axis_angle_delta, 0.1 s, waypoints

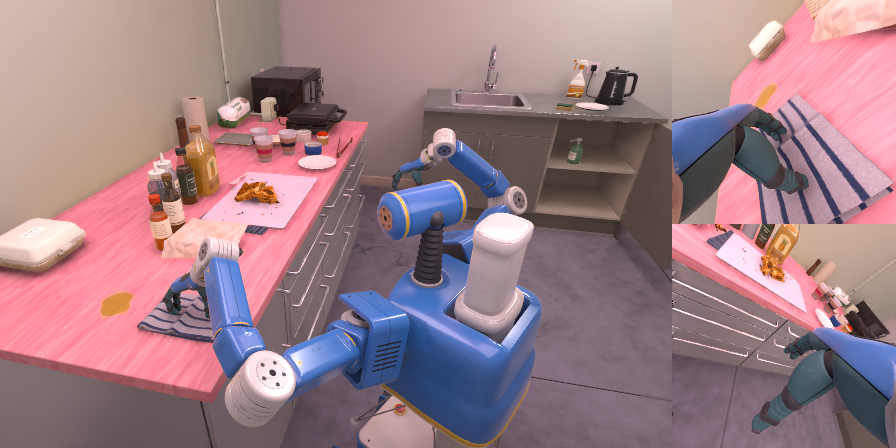R 339 -349 522, 0 0 -100, 100 0 0, 96, tips 15 -12 123, 21 106 124, 4 106 125. L 454 435 433, 1 0 -100, -87 -49 -1, 71, tips 15 -7 125, 21 -94 126, 4 -92 125. Base. Camera -352 794 1136, 58 -65 -49, -74 -67 0

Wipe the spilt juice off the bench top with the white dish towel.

right position: 0.0 0.1 0.0
left position: 5.0 2.7 -0.6; rotation: -0.20 0.67 -0.71 0.4; gripper: 7.3; thumb: 0.0 0.2 0.0; index: -0.1 -0.1 0.1; middle: 0.0 0.1 0.0
base: 0.1 0.0 0.0
